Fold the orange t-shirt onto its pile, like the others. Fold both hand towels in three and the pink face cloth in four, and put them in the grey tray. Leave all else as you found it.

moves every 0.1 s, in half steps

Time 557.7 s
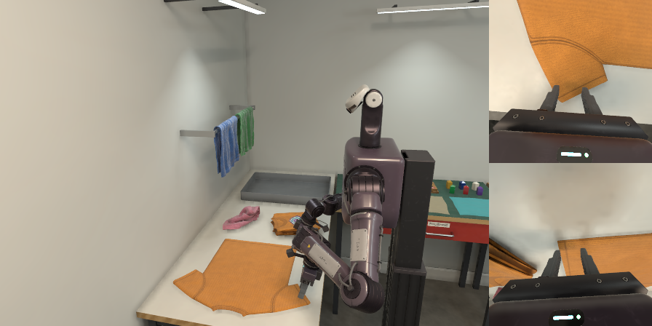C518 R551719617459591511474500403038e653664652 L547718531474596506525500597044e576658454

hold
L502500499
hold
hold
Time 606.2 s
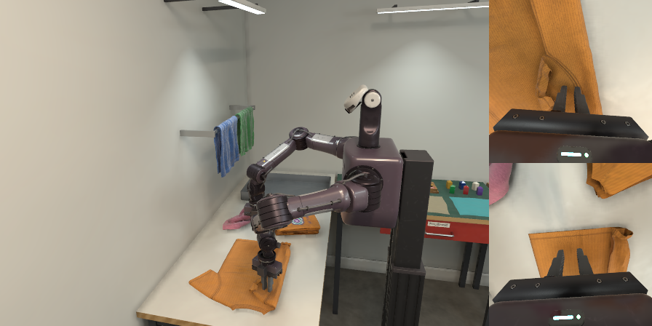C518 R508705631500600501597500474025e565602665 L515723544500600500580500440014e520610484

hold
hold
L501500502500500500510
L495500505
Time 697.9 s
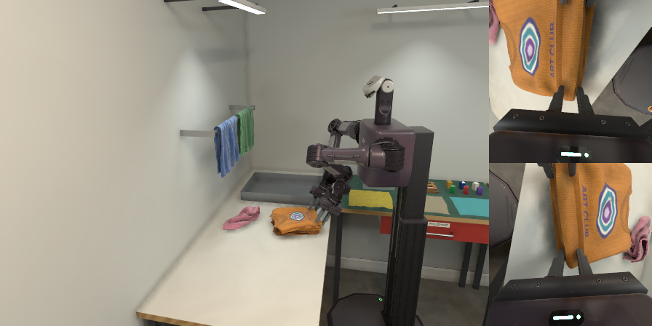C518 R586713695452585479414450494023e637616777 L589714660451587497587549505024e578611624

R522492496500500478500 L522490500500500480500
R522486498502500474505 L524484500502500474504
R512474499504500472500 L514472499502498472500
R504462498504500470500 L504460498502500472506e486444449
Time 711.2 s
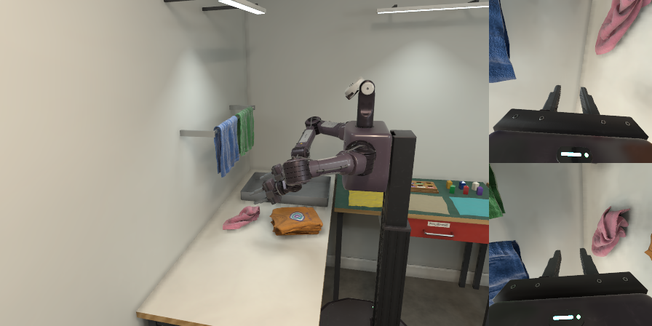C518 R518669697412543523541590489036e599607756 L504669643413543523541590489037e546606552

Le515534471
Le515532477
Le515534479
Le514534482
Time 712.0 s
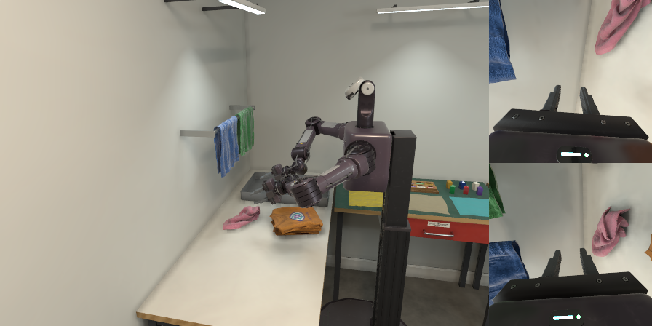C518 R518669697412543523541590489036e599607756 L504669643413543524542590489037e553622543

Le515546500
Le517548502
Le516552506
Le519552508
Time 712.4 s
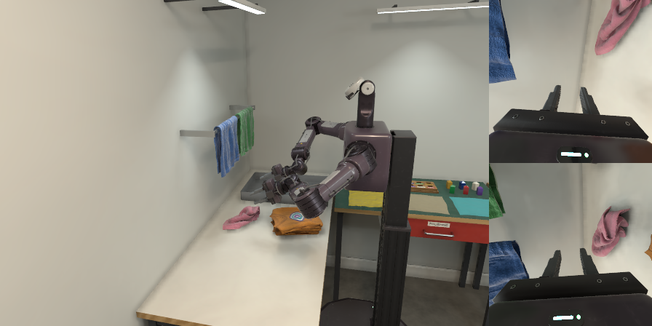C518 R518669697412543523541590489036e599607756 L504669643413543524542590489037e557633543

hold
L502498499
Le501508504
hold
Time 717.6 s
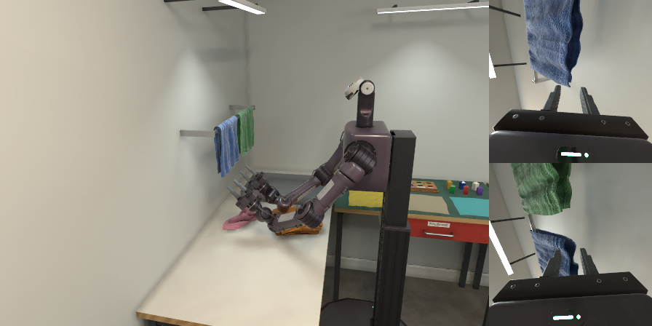C518 R493651704430431519433572517036e605669714 L479651650430431518433572518037e565664586

hold
hold
R504498499
hold
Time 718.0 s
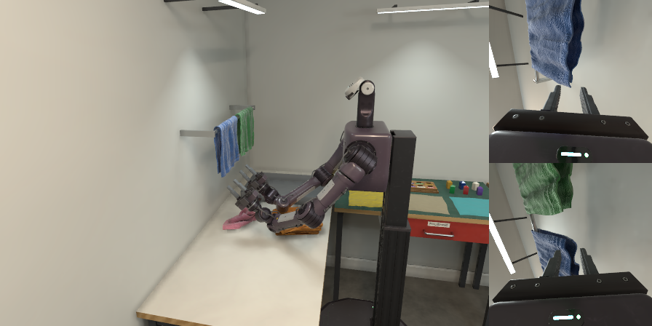C518 R493650704432429518432571518036e605669713 L479651650431429517432571518037e565664587

hold
R502498501
L502496499
hold
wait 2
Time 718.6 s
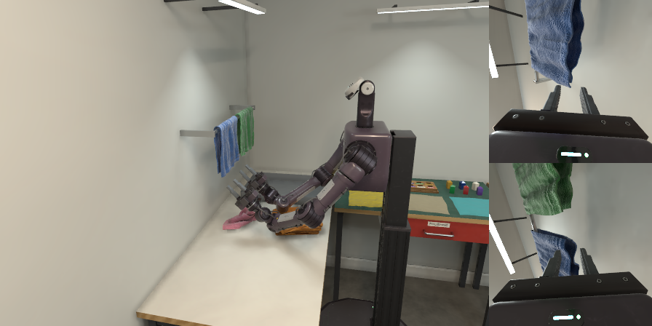C518 R493650704432430518432571518036e605669713 L478650650431430518432571518037e565664587

R498490501502500506500 L498492499502500508500
R494484500504500514500 L494486500504500514500
R492480500507502517500e466492443 L490482501503500518500
R490476501507502519500e461486430 L489478497504500522500
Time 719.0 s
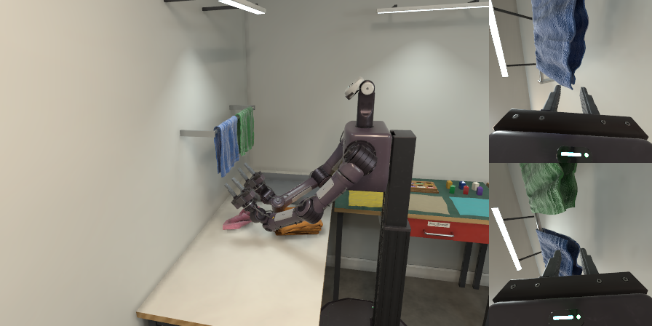C518 R491647704439422516425563521036e601668707 L476647650440422516424562520037e566664596

R491476498505500519500e454478429 L487478499503500520500e514480608
R493474498505500517500e457472439 L490480503502500516500e506470594
R494474500504500514500e465474455 L499482504504500514500e499468568
R496468501503500512500e474478474 L503480503505500511500e497478534
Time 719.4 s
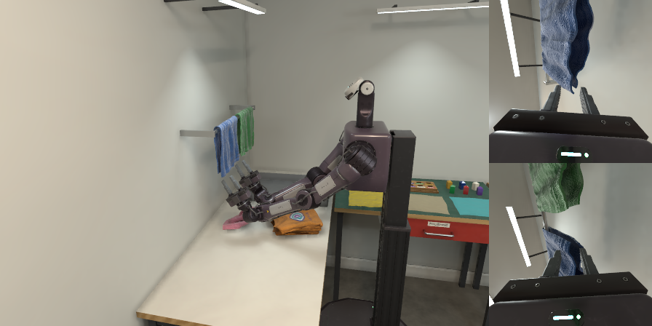C518 R488642704449415514418553522036e593664695 L473644651450415514418552522037e568659615

R498466501503500510500e485486490 L499470498504500507500e496492507
R501464502e496496507 L498464494502500506500e494502487
R501466502e505504519 L499466496e496508478
R502472501 L501474498e496508478
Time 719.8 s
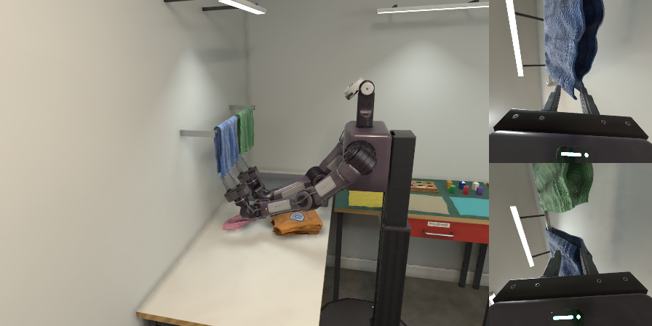C518 R487635704452413513416550523036e592663696 L472638651453413513416549523037e567659613

R504480499 L504480499
hold
hold
hold
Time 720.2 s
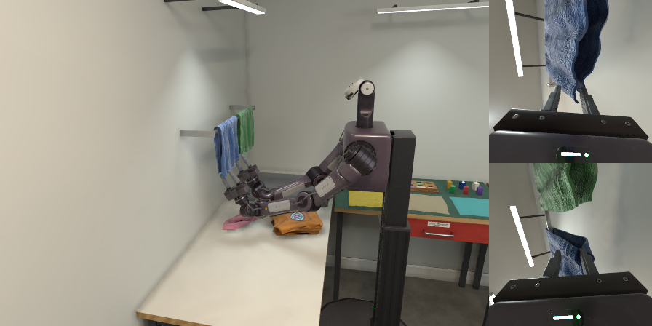C518 R487634704452413513416550523036e593664698 L472637651452413513416549522037e567660611

hold
R506496500 L506494498
R506494500 L507494496
L507494496
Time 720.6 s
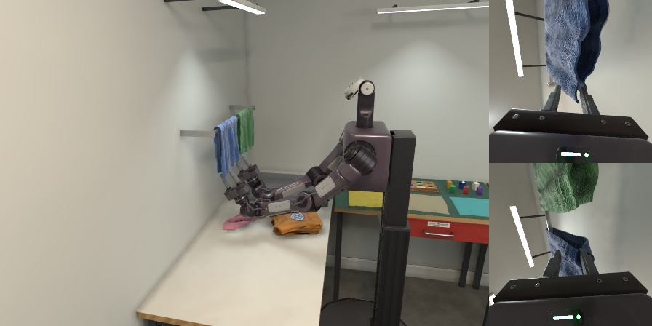C518 R487634705452413513416550523036e593664699 L473637651452413513416549522037e567661610

hold
hold
L505496497
hold
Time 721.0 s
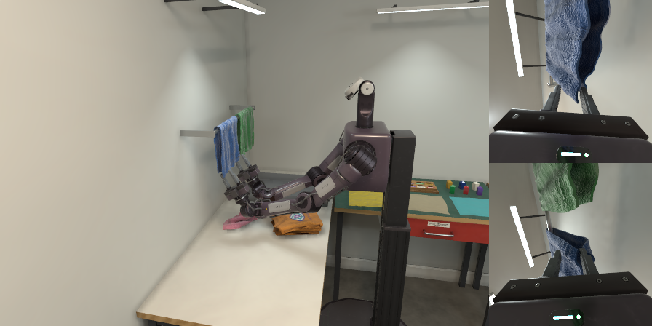C518 R487634705452413513416550523036e593664699 L473636651453413513416549522037e567661610

hold
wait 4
R502488499 L501486498499500498500
R500482500500498500500 L498480501
R502486499 L500484500
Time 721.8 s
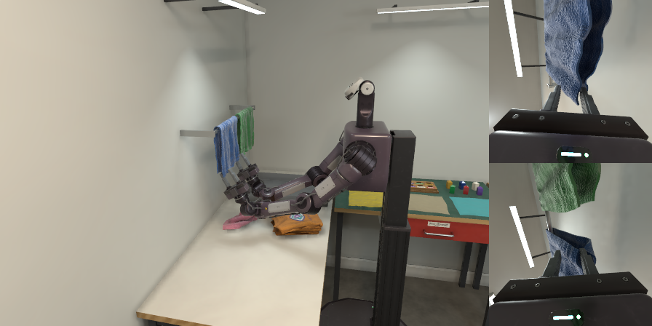C518 R487632704452413513416550522036e593664700 L472635651452413513416550522037e566661608

L504492499
hold
hold
hold
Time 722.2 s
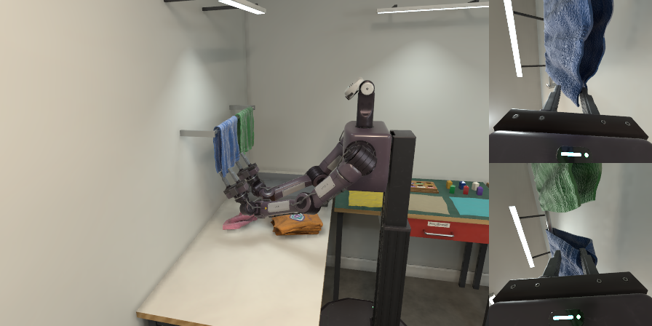C518 R487632705452413513416550522036e594664700 L472634651452413513416550522037e566661607

R504496499500500500463 L506496498500500500463
hold
hold
hold
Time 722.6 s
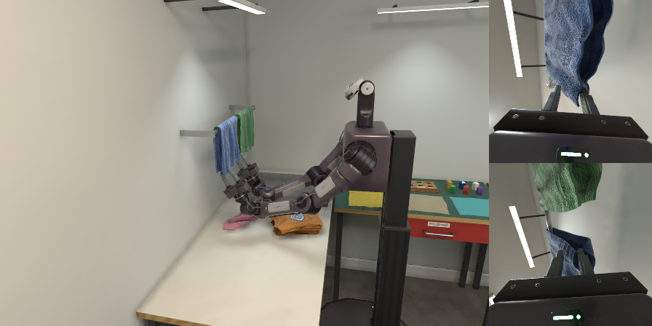C518 R487632704452413513416550522020e594664700 L472634651452413513416550522037e566661607

L503496497
hold
hold
hold
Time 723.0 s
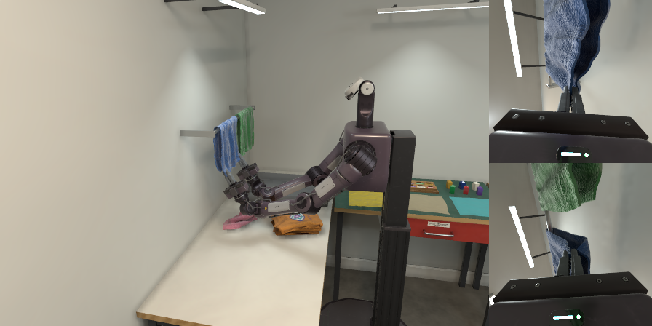C518 R487632704452413513416550522003e594664700 L472634651452413513416550522003e566661607

hold
hold
hold
hold
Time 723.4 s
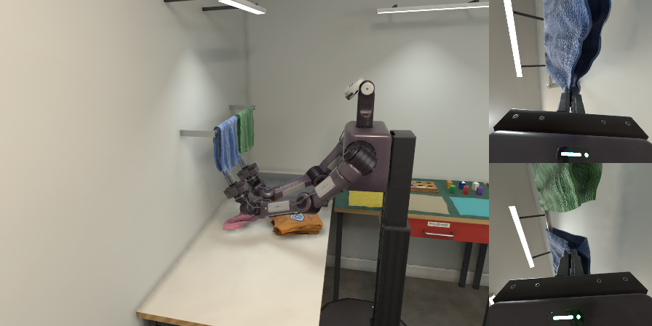C518 R487632704452413513416550522003e594664700 L472634651452413513416550522003e566661607

hold
hold
hold
R515488500498500494500 L514482492498498494500e502520446
R524478498496502486500 L526470489496498486500e505532395
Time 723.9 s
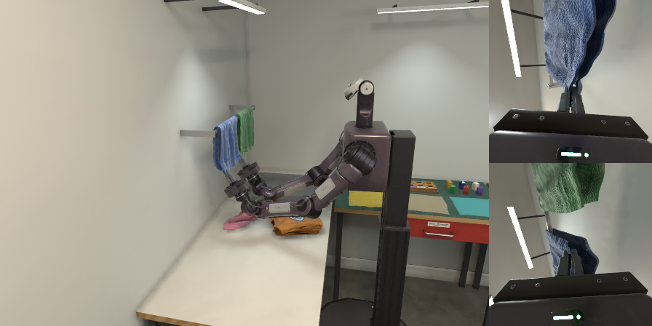C518 R487631705450414513417552522003e595665704 L472633651450414513417552521003e566663602

R535468493495500483500e543510584 L537464490495500481500
R539460492495500481500e541502584 L539454490495502481500
R535456493494500477500 L539448492494502479500
R533446493493500475500 L537440492493500475500
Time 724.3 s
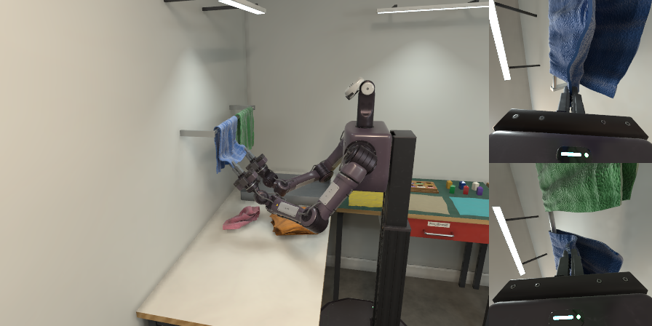C518 R495621703436426518428567519003e606667722 L481622648435426517428567519003e567665577

R533438493493500475500 L535432493493500475500
R531434492493500475500 L531428492493502475500
R527432493493500473500 L527426493493502473500
R523430494493500473500 L523424494493500473500
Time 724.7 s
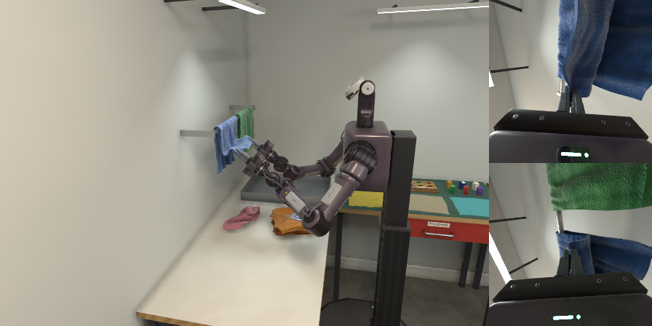C518 R501609702423439521441579516003e612664733 L486609647423439520441579515003e567662564

R519426495493498473500 L521424494493500473500
R518424497491500473500e476478511 L517424495493500473500e475476498
R518424497493500475500 L515424496493500475500e470474510
R515424496493500475500 L515424494493500475500e467474523
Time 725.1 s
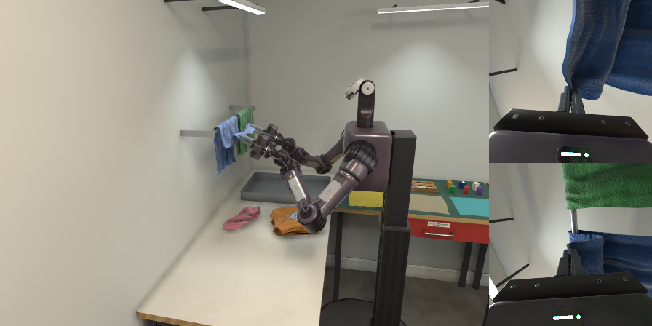C518 R505590701412459523460591511003e607660735 L490590646412459523460591510003e562657564

R515424496493500475500 L515426496493500475500e462472535
R516422498493500475500 L515426494495500474500
R514422498491500475500 L514424496495500474500
R514426496491500473500 L514424498493500473500e446432545
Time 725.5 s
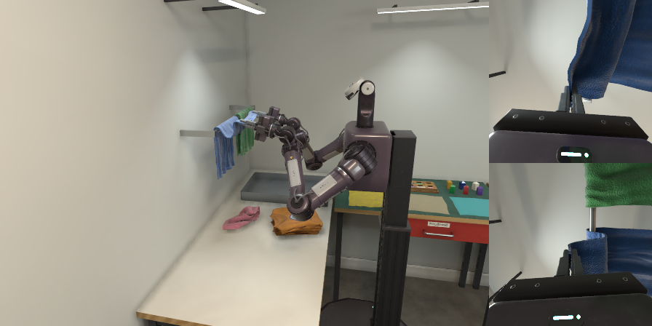C518 R508573700406478525478597506003e593652730 L493573645406478525479598506003e552649573

R513426494492500471500e422378508 L514426496492500471500
R514424492492500471500e445350533 L515426496492500471500
R518422497492500471500e462368522 L518424497493500473500
R520420499492500471500e466400488 L518422497492500471500
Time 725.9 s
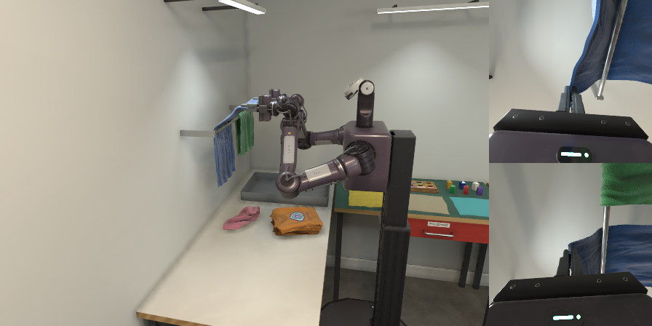C518 R510557700404500526500600500003e580622735 L495556644403500525500600500003e541628581

R519422495492500471500e467416463 L516424498492500471500
R515426494492500471500e470420456 L514426496492500469500
R511434495493498473500e476426455 L511436495493500473500
R509450496494498479500e483448459 L510452497494502479500
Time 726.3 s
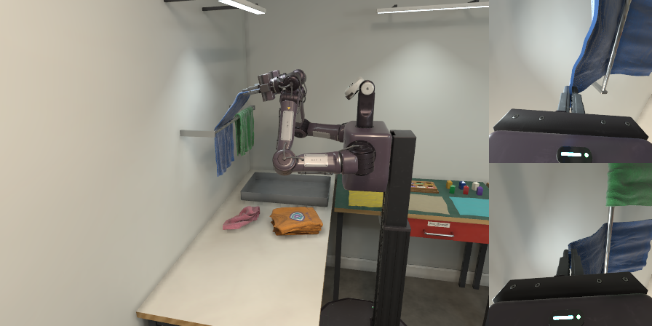C518 R512542699406522525521598495003e575603727 L497541643406522525521598494003e539608593

R507468496496500486500e487474468 L508468498496502486500
R504486499498500494500e494490485 L506484498498500494500
Re499500496
hold
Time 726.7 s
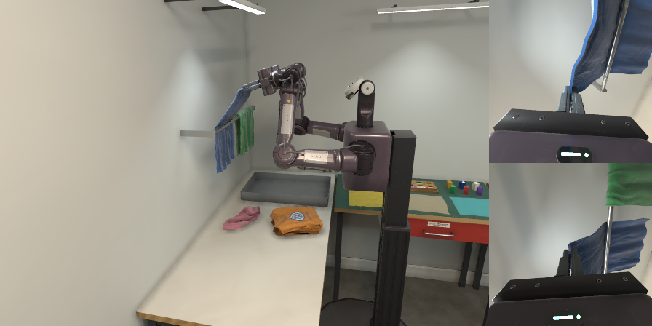C518 R512539699407526525525597493003e573598724 L498539643407526525525597493003e539602596

R504500499 L502500499
hold
hold
L502502499
R504500499 L500502500
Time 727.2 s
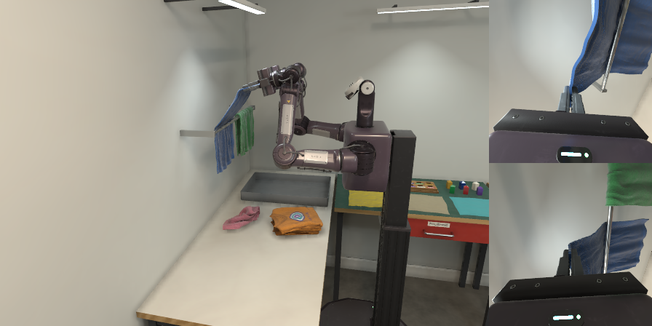C518 R512539699407526525525597494003e573598724 L498539643407526525525597493003e539602596

hold
hold
hold
hold
B499500500
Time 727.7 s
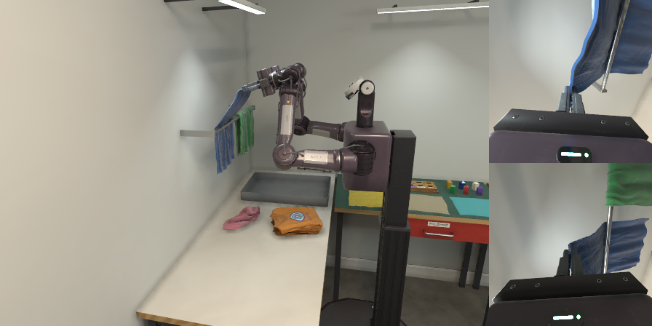C518 R512539699407526525525597494003e573598724 L497539643407526525525597493003e539603596

B492500500
B478500500
B462500500
B451500500
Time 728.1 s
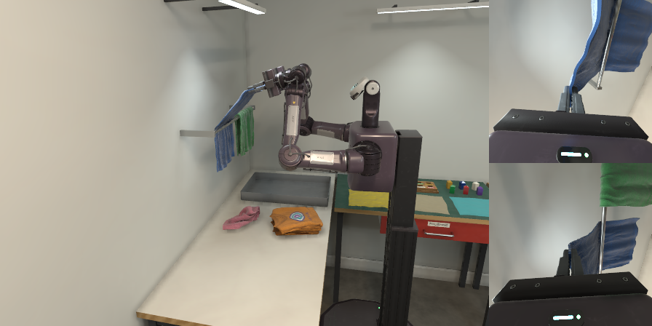C518 R522540697407526525526596493003e582598722 L507540641407527525526596493003e548602593

B446500500
B446500500
B452500500
B463500500
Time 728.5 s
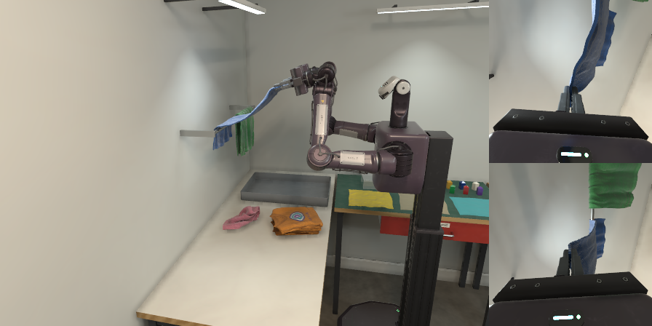C518 R548538690406525525524597494003e605598716 L533538634406525525524597493003e570603588

B477500500
hold
hold
hold
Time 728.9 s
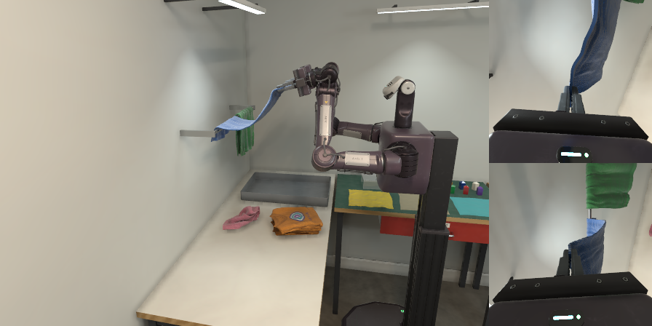C518 R548540690407526525525596493003e610599714 L533540634407526525525596493003e576603587

hold
hold
hold
hold
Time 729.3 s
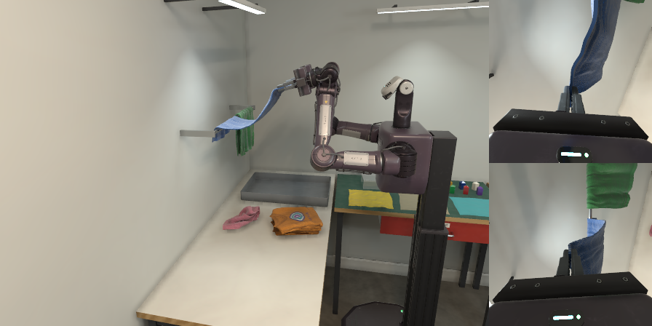C518 R550539689407525525525597494003e610598715 L535539633407526525525597493003e576602586

hold
hold
hold
L504498499
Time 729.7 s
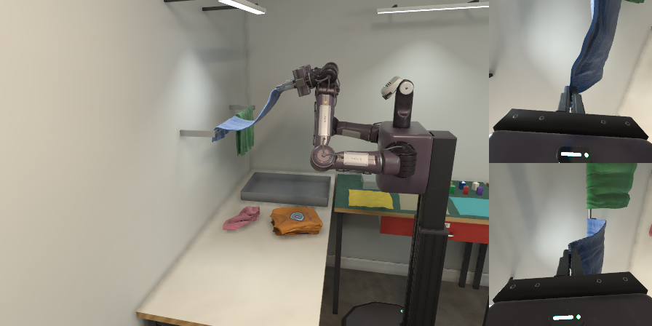C518 R549540690407526525525597493003e610598714 L534539634407526525525596493003e576603586

hold
hold
hold
hold
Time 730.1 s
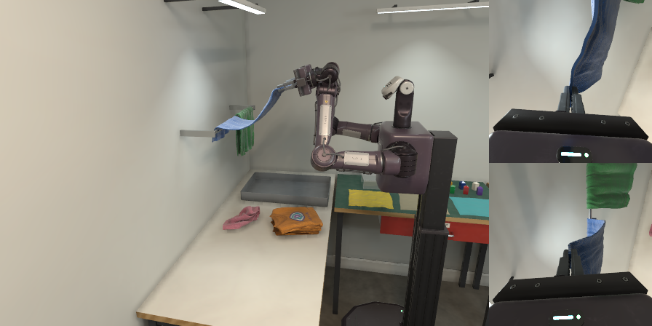C518 R549539689407526525525597494003e610598715 L535539634407526525525597493003e576602586

hold
hold
hold
hold
hold
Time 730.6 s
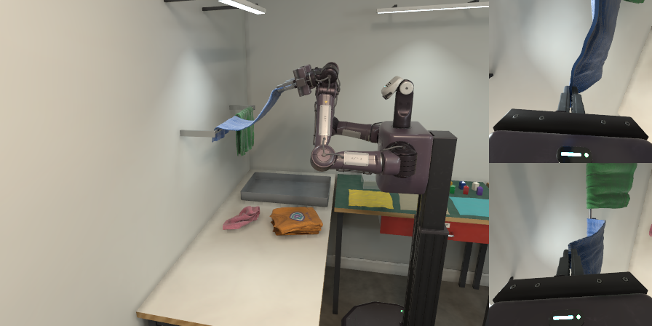C518 R549539689407526525525597494003e610598715 L534539634407526525525597493003e576603586

B498500500
B489502500
B475505499
B463508498
